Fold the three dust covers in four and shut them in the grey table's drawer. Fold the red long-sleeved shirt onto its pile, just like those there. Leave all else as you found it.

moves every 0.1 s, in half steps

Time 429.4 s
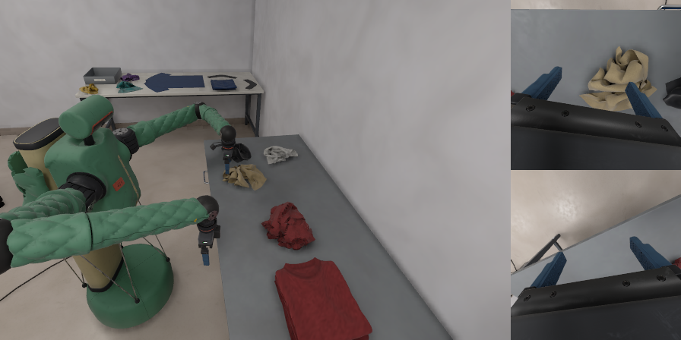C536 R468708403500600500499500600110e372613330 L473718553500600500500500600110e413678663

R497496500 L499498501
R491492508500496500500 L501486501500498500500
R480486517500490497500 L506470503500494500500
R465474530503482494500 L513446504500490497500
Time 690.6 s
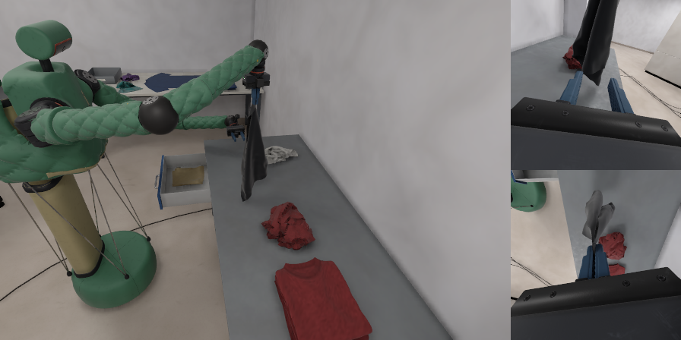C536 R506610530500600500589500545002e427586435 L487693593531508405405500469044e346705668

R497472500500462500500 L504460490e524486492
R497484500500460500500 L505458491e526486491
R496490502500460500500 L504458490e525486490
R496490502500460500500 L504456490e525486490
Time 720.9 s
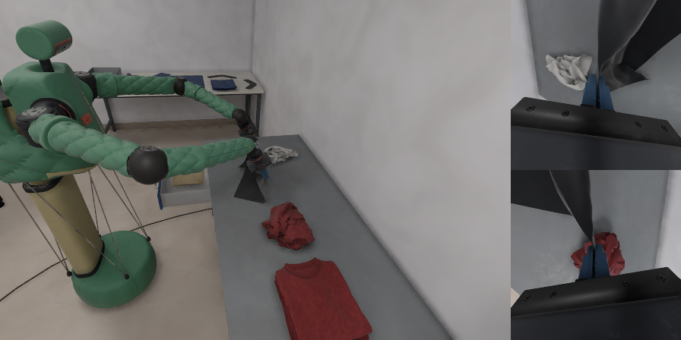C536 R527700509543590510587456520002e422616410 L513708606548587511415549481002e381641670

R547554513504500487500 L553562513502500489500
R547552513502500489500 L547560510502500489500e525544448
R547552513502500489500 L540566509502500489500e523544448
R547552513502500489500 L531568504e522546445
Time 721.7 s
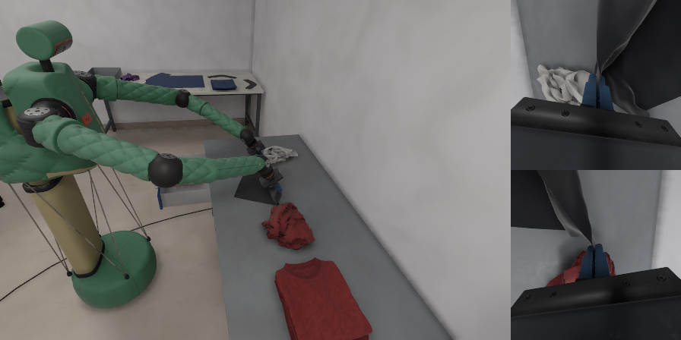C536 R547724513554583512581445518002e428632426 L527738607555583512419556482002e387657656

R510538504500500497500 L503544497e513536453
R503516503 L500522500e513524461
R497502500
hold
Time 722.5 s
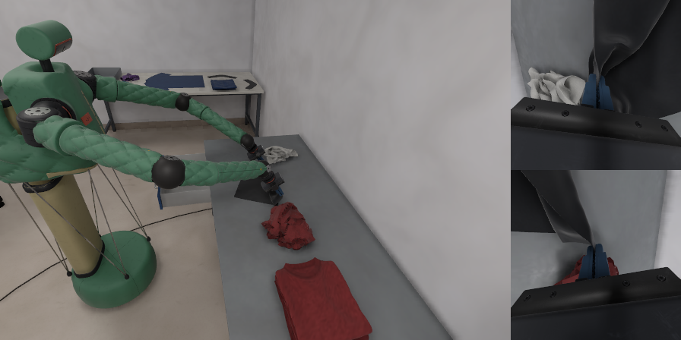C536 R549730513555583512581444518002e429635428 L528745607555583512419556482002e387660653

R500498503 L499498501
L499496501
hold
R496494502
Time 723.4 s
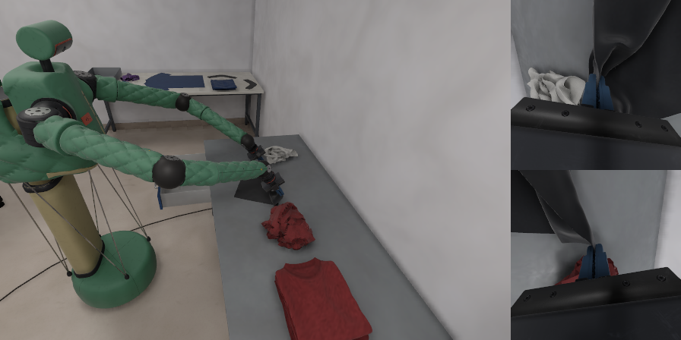C536 R549730514555583512581444518002e429636429 L528745607555583512419556482002e387661652

L497496500
hold
hold
hold
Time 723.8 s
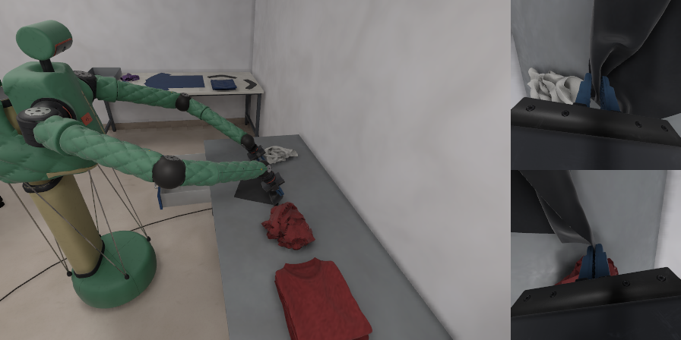C536 R549730514555583512581444518002e429636429 L528745607555583513419556482015e387661652

hold
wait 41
L499496501500500497515
hold
L496496502500500500500
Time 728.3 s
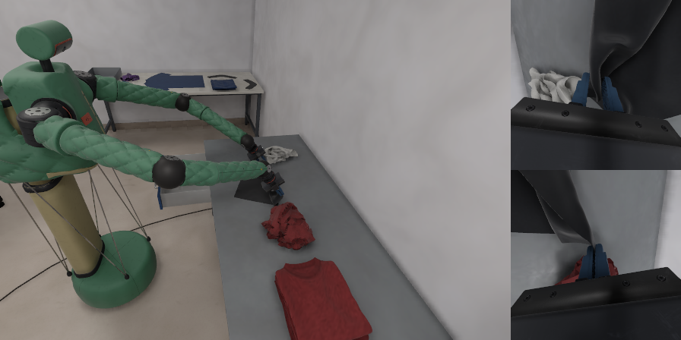C536 R549730514555583512581444518002e429636429 L529745607556582513420557482030e387661652

hold
L493488499
L484474497500500503500
R497496500 L473452492499500507507
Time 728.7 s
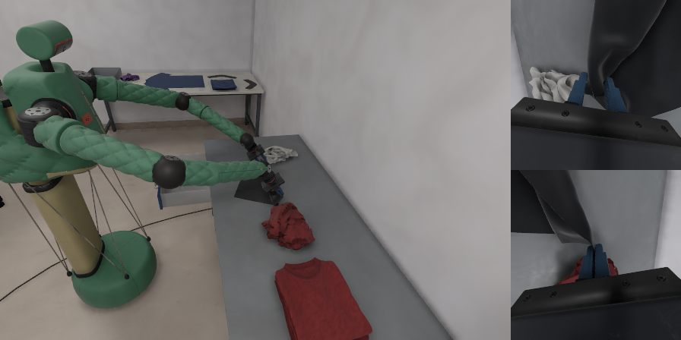C536 R550730514555583512581444518002e429636429 L527742606554583513419555482037e387660654

R500494500 L461432487496500510500e502474510
R506494500 L452426479496502513504e503468511
R508494500 L451434467498504514500e507472501
R511496499499500501500 L456454450498506517503e517484481
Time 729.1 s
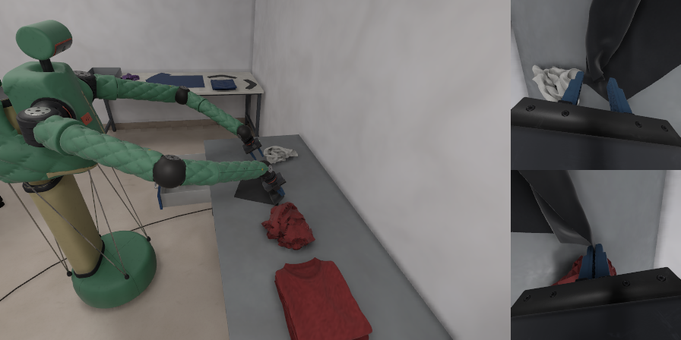C536 R551730513555583512581444518002e429636430 L518729601547588510414548483044e386652660

R514496499500500503500 L459476431498510520500e526494462
R515494498 L461492417500512521503
R514494496 L461500412500514521500
R513492498499500501500 L461502406500516521504
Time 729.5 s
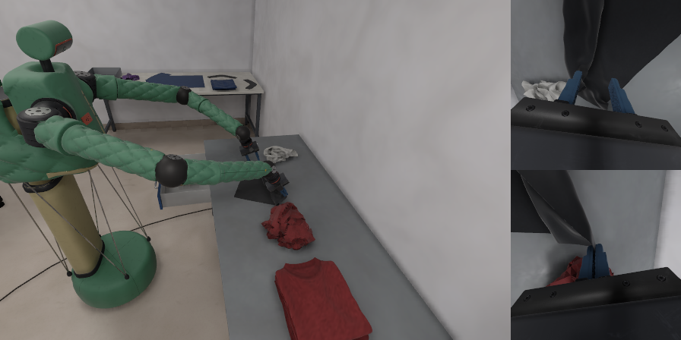C536 R555730513553584512582445518002e430637433 L510728584534594507407535490051e389650655

R511492499 L461504409500516521500e536508430
R513490501499500501500 L461504406500514521503
R513494498 L462504407500514521500
R511494499499500501500 L464512411501514520500
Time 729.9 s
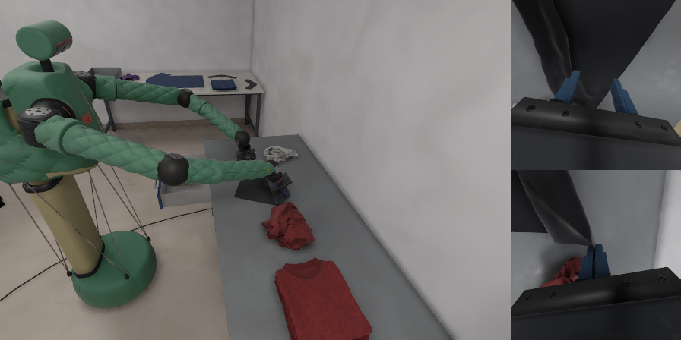C536 R558729513552584512582446519002e431638436 L504729567522597504403522499054e394651644

R513494498 L465518410500516518500
R511494499 L470528414498516517500e526528414
R507494498499502501500 L476536419498516514500e525526412
R504494501 L477544421498516514500
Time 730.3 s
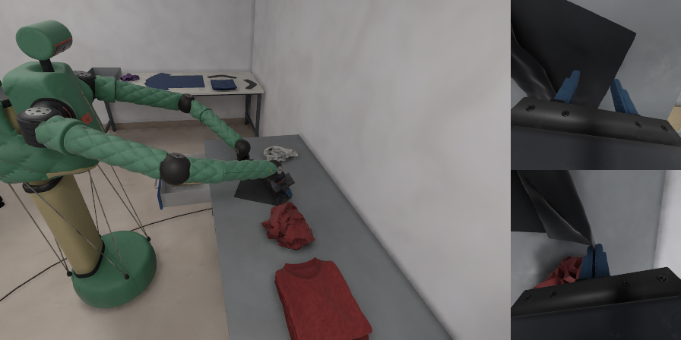C536 R561729512551585511583448519002e432638438 L498737547509600502401509512054e399654631

R500494503500500500500 L477548418498518514500
L479546428498516514500
L484532443499512510500
L487522464
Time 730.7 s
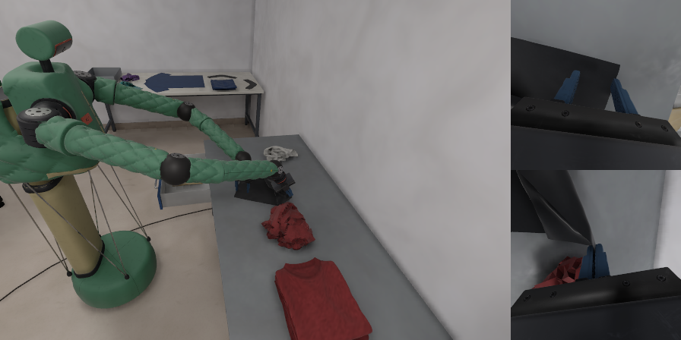C536 R561729512551585512583448519002e432639439 L494746533500600500402500521054e401661617

R496494502 L492506485499504501500
hold
hold
hold
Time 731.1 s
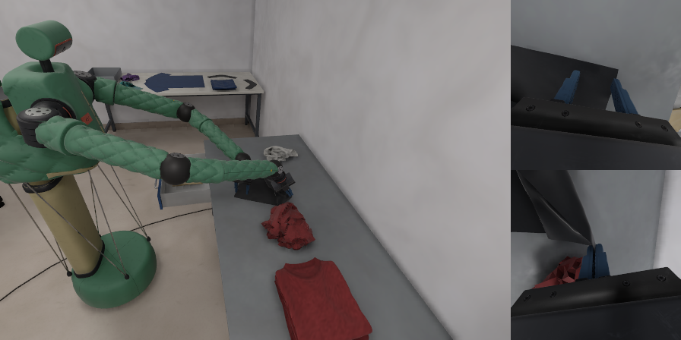C536 R561729512551585512583448519002e432639439 L494746532500600500403500523054e401662615

hold
L499514499
L500530500
L497534500e501520460
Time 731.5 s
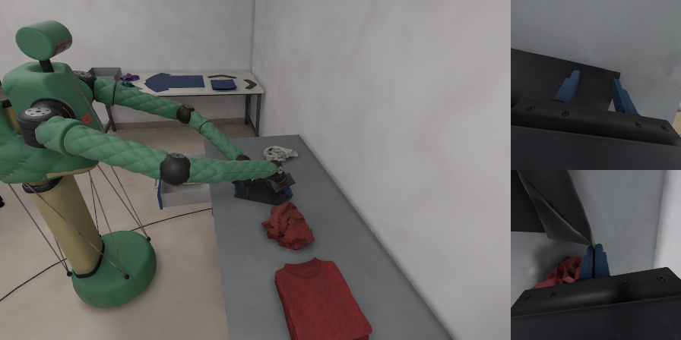C536 R561729512551585512583448519002e432639439 L494751532500600500403500523054e401664614

L497526500
L499520501
L496516502
L496506502
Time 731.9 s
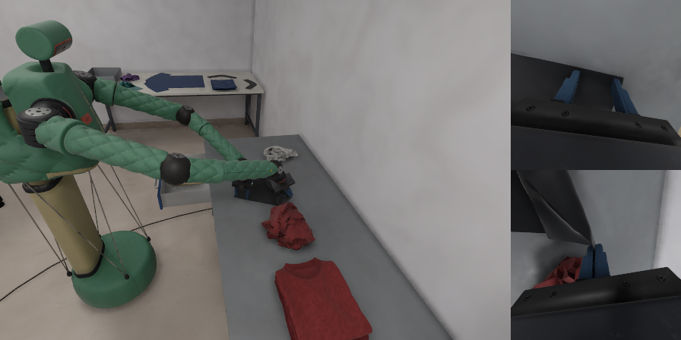C536 R561729512551585512583448519002e432639439 L494755532500600500403500523054e400665612

L496502502
L497502500500500500503
L497502500500500500503
L497502500500500500503
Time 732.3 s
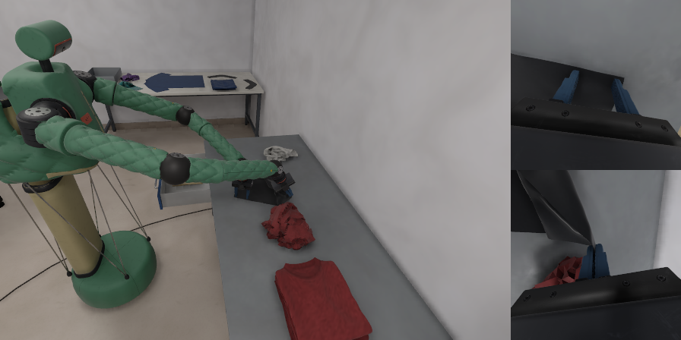C536 R561729512551585512583448519002e432639439 L494755532500600500403500523056e400665612

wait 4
L496502502500500500490
L496502502500500500490
L496502502500500500490
hold
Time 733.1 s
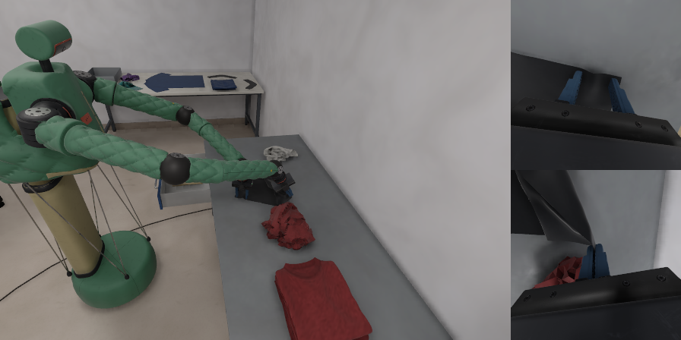C536 R561729512551585512583448519002e432639439 L494755532500600500403500523047e400665612

hold
hold
L497502503500500500493
hold
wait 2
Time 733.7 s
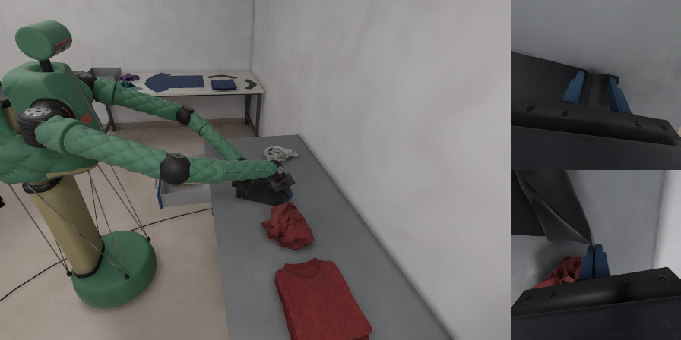C536 R561729512551585512583448519002e432639439 L494755532500600500403500523040e400665612

L496502502500498500492
hold
hold
hold
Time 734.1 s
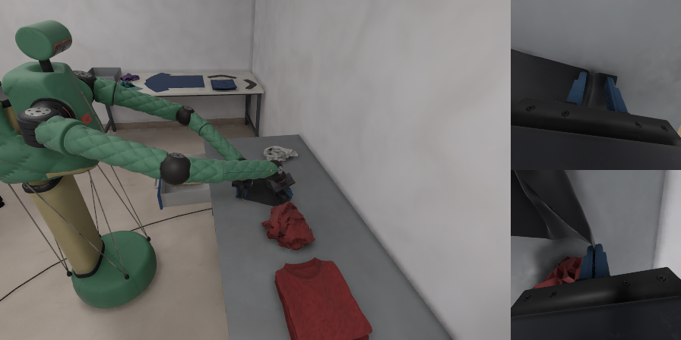C536 R561729512551585512583448519002e432639439 L494755532500600500402500522032e400665612

L497502503500500500492
hold
hold
hold
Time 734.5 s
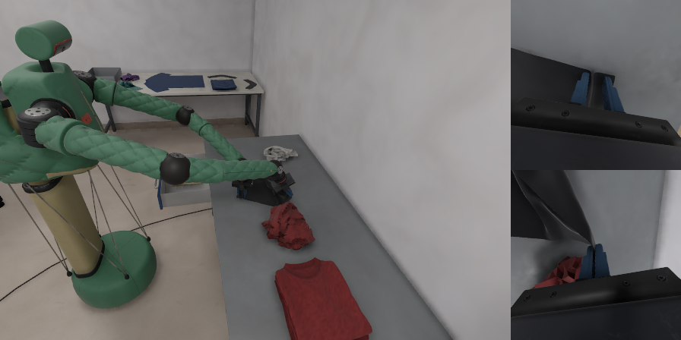C536 R561729512551585512583448519002e432639439 L494755532500600500402500522024e400665612

L496502502500500500491
hold
hold
hold
L496502502500500500493
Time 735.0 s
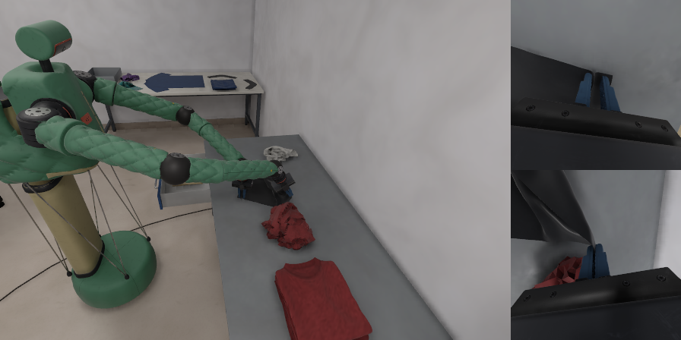C536 R561729512551585512583448519002e432639439 L494755532500600500402500522016e400665612

hold
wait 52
L496498502
L496490502
L497476503500500500495
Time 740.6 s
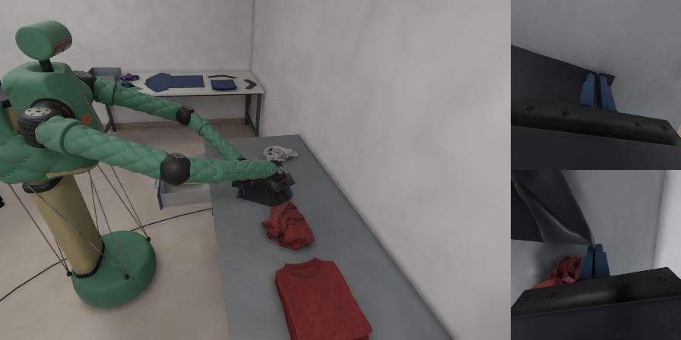C536 R561729512551585512583448519002e432639439 L494755532500600500402500522007e400665612

L499462501
L497458500
L494466500
L496478502
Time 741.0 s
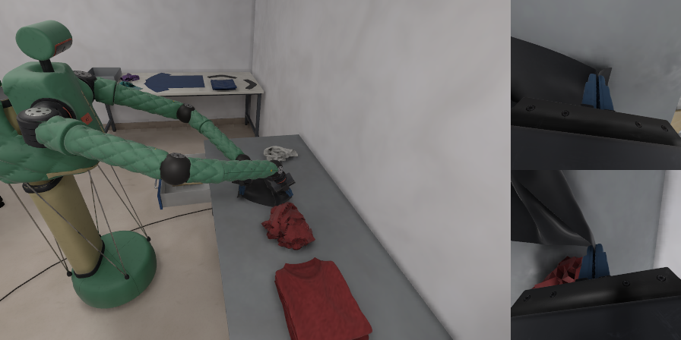C536 R561729512551585512583448519002e432639439 L494748532500600500402500522002e401662614

L499488501
hold
hold
hold
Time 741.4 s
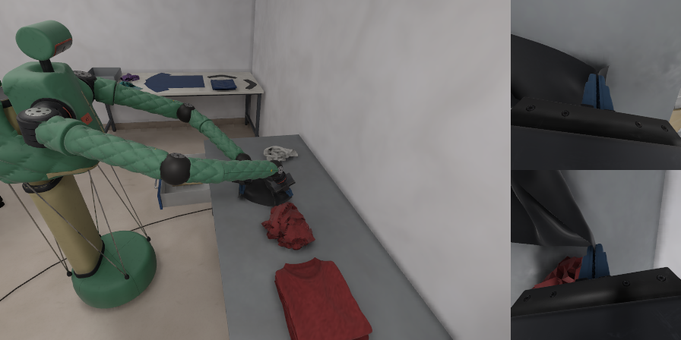C536 R561729512551585512583448519002e432639439 L494747532500600500402500522002e401662614

hold
hold
L496494502
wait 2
L497496503
hold
R494492500 L497494503
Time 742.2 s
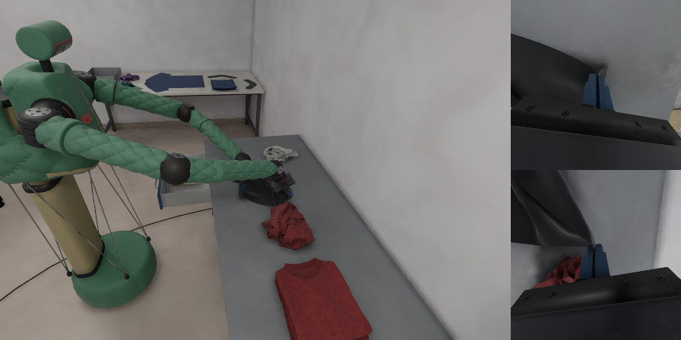C536 R561729512551585512583448519002e432639439 L494747532500600500402500522002e401662615

R489482501499500501500 L492482509500504500500
R481468497499500504500e504496517 L487468518500510500500e500490506
R471448496499500507500 L480450531499514499500e501478525
R466432493498500509500 L475436537500518500500
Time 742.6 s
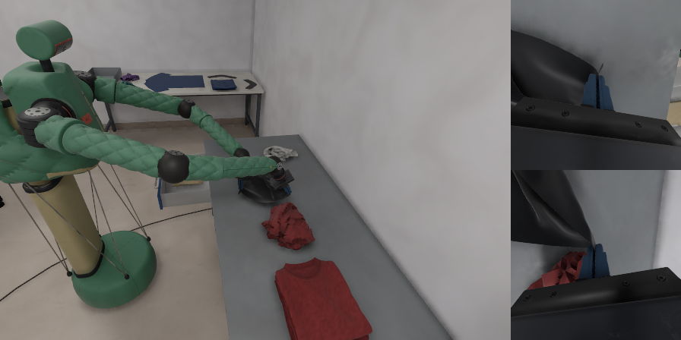C536 R558722511548587511585451519002e431634436 L492740536501600500404501529002e401658621

R461430492496500510500 L473430543500520500500
R461430492498500511500 L474426541499522501500
R460434491498500511500 L475430542499520501500
R461434492498500511500e501476499 L477432541501520501500e496470531
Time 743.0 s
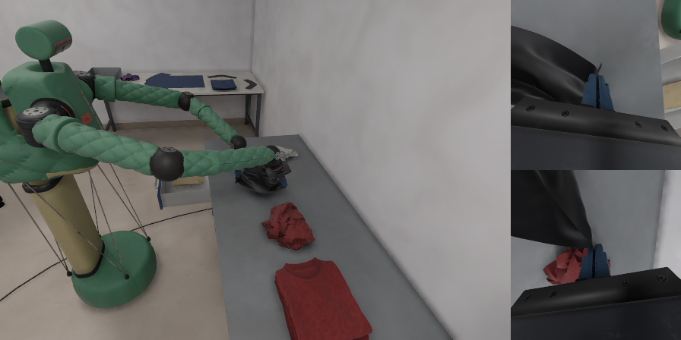C536 R550709509542590510588457520002e430626428 L487726545501600500410501543002e399652634

R458432492498500511500e500472500 L478428542501520501500e495466533
R458430492498500511500e500474500 L477426541500522500500e495464533
R456432493496500510500 L477428541499520501500
R456434493496500510500 L478428542500520500500
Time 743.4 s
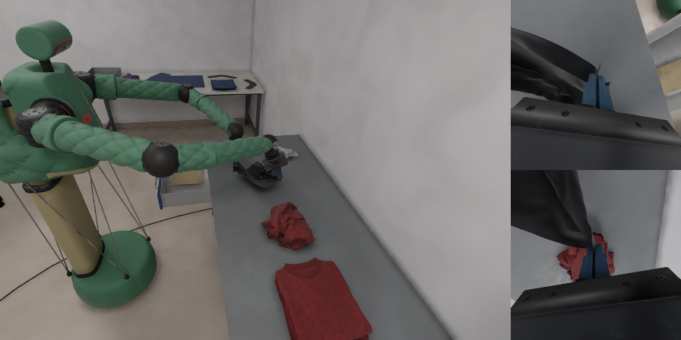C536 R542696507535593508591464520002e427618422 L483712553500600500417500556002e396643644

R454434494498500511500 L480426541500520500500
R454436494496500513500 L482426541500522500500
R454434494498500511500e500476503 L482428541500520503500
R453436496496500510500 L482426541500520503500
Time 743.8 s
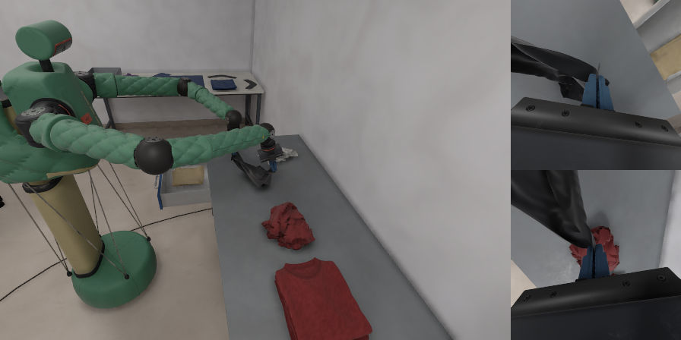C536 R533683506528596507593471521002e425611417 L480697561500600500426500567002e393636653

R452436494496500510500 L484426542500520500500e493468520
R450436496498500511500 L484424539500522500500e492466517
R450434496498500511500 L485424540500522500500e492466517
R450438499498500511500 L486424536500522500500
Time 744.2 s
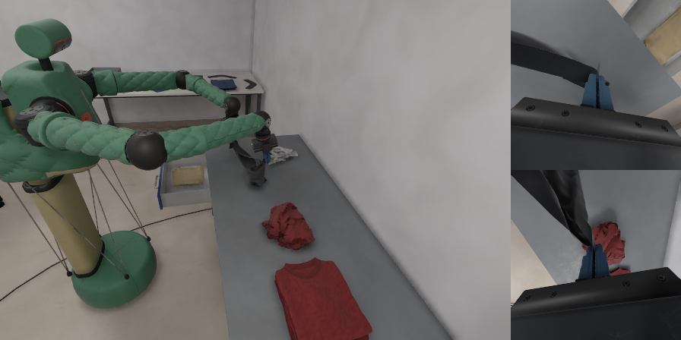C536 R523671505521598505595478522002e422604412 L477682569500600500437500578002e389627660

R449440497498500511500 L487426539500522500500
R449434500496500510500e500474508 L488420538500520500500
R448438502496500510500 L489424536500520500500
R448438502496500510500 L489422536500522500500
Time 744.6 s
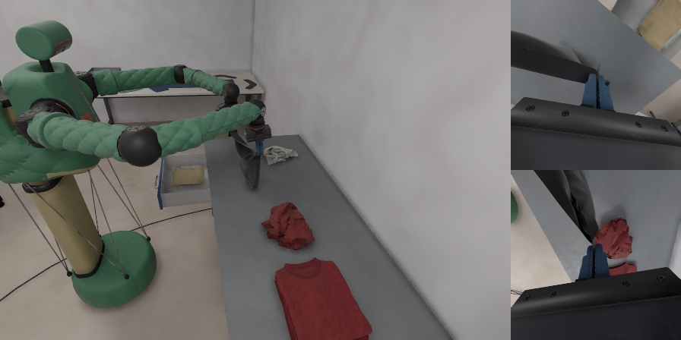C536 R515661505515599503596484522002e419598409 L475669575500600500448501585002e386621666

R446438500498500511500 L489422536501522501500e496470504
R446440500498500511500 L491424535501520501500e497468503
R445440502498500511500 L493420534500520500500e495466503
R445440502498500511500 L492422533500522500500
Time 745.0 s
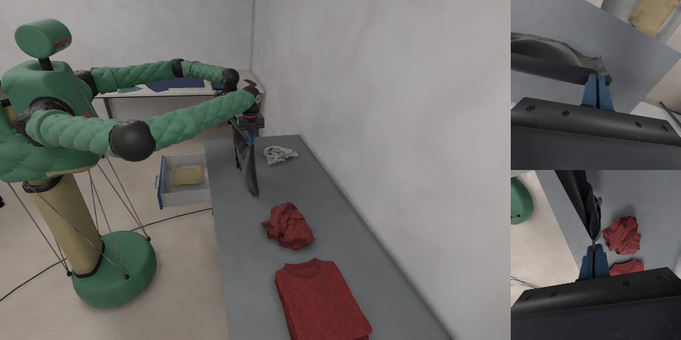C536 R503648505507600502597493522002e417592406 L474652583500600500463500593002e383612670

R445446505496500510500e501490511 L491422535500522500500
R449438506498500509500e502474513 L495420533500520500500
R455452505498500509500 L493436529500518500500
R466464502497500506500 L493456520501514501500
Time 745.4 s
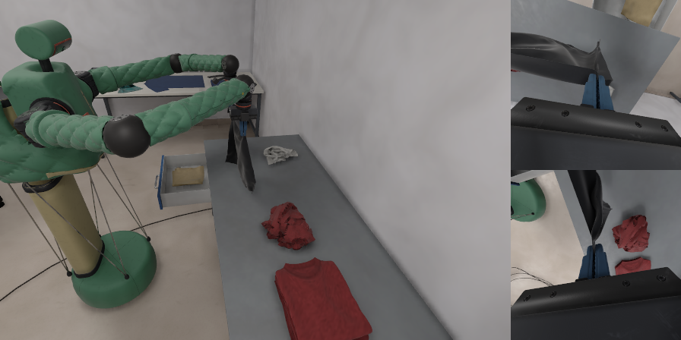C536 R493638506501600501597499522002e415588404 L473638589500600499476501597002e380606672

R483480501 L495476512
L499490504
hold
hold
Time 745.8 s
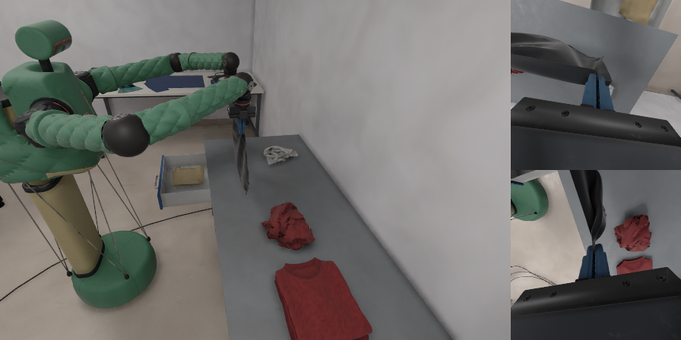C536 R492636506500600500597500522002e414588404 L473636589500600500478500598002e380605672

L495498503
hold
hold
hold
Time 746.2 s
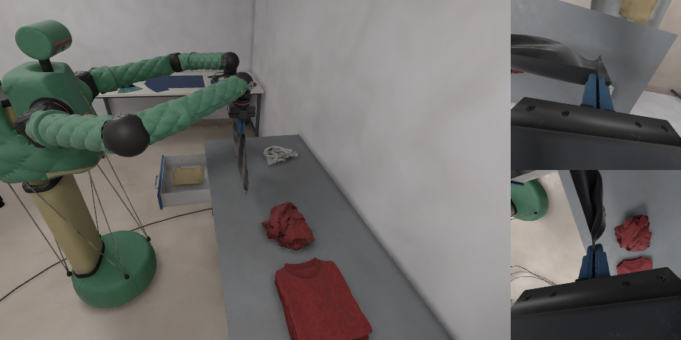C536 R492636506500600500597500522002e414588404 L473636589500600500478500598002e380605672

R499498499
hold
hold
hold
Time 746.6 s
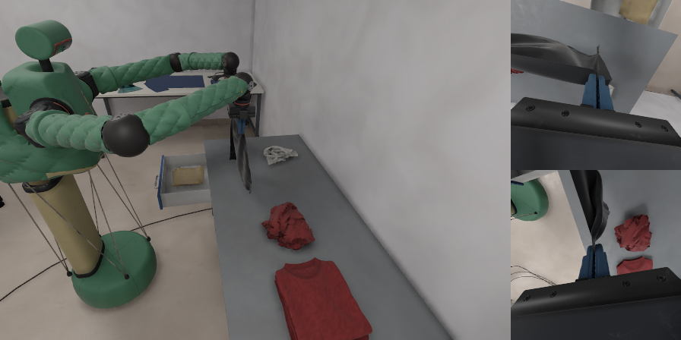C536 R492636505500600500597500522002e414588404 L473636589500600500478500598002e380605672

hold
hold
hold
hold
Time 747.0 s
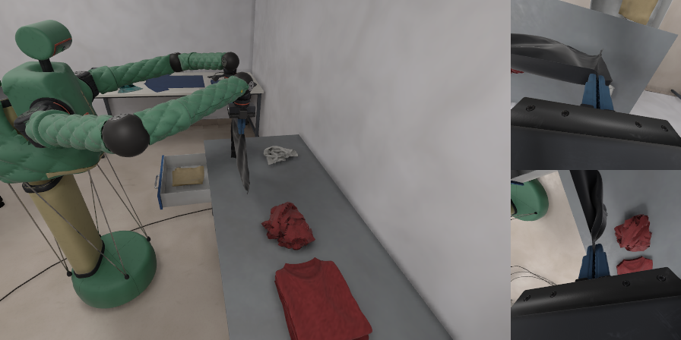C536 R492636506500600500597500522002e414588404 L473636589500600500478500598002e380605672

hold
hold
hold
hold
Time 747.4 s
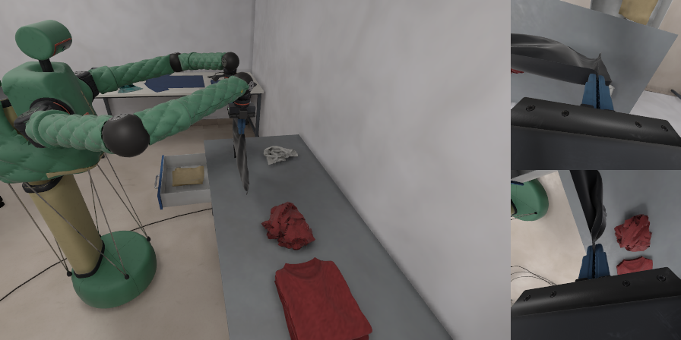C536 R492636506500600500597500522002e414588404 L473636589500600500478500598002e380605672

hold
hold
hold
hold
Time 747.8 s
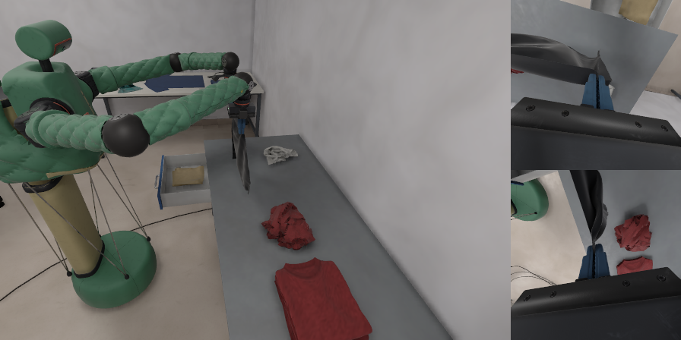C536 R492636506500600500597500522002e414588404 L473636589500600500478500598002e380605672

hold
hold
hold
hold
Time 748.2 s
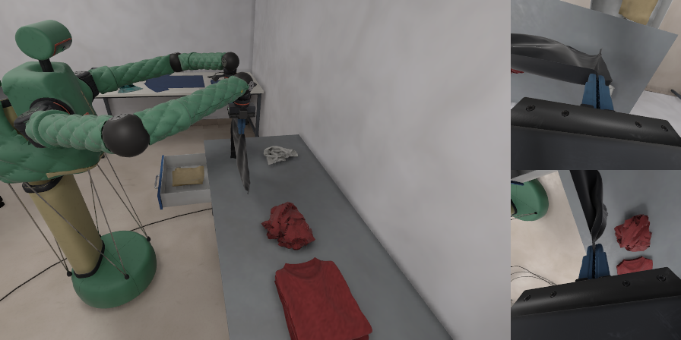C536 R492636506500600500597500522002e414588404 L473636589500600500478500598002e380605672

hold
hold
hold
hold
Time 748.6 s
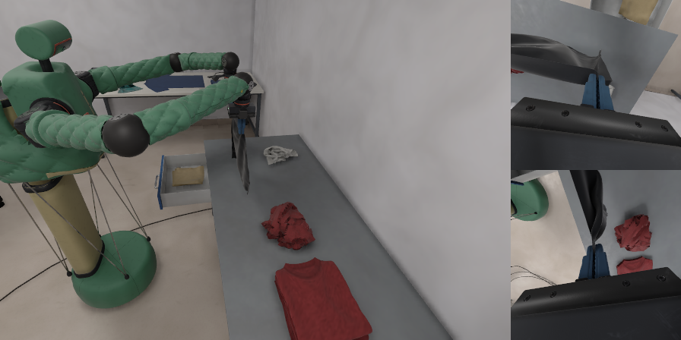C536 R492636506500600500597500522002e414588404 L473636589500600500478500598002e380605672

hold
hold
hold
R483502495 L480502498
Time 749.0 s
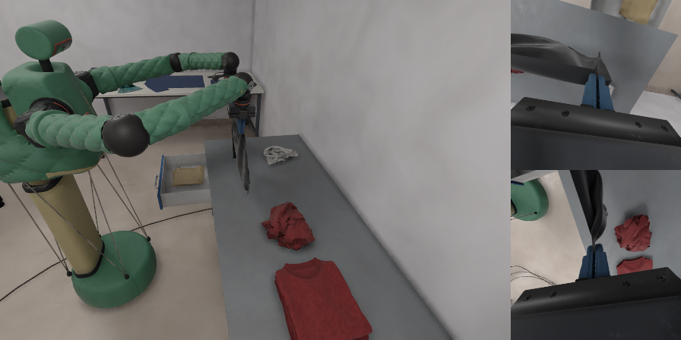C536 R492636506500600500597500522002e414588404 L473636589500600500478500598002e380605672

R464506492 L461506495
R441510485 L439512491
R425510482e484512470 L423514487
R418514481e481510467 L414516485
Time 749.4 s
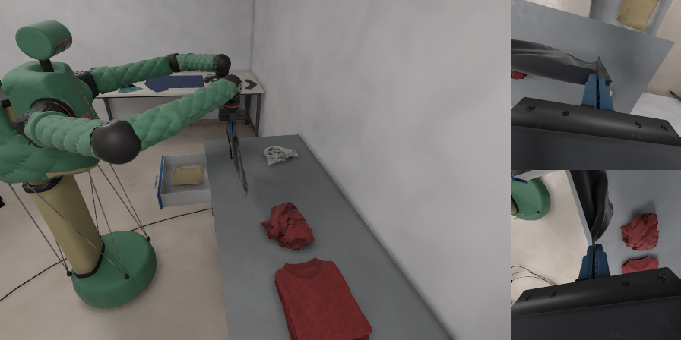C536 R480639503501600500597499522002e410589397 L461638587500600500478500598002e376607677

R417516482e483510471 L413520486
R422526482499502499500 L418528486501500499500
R431534484501500496500 L427536489501500496500e483518519
R451540489501500493500 L450542493502500491500
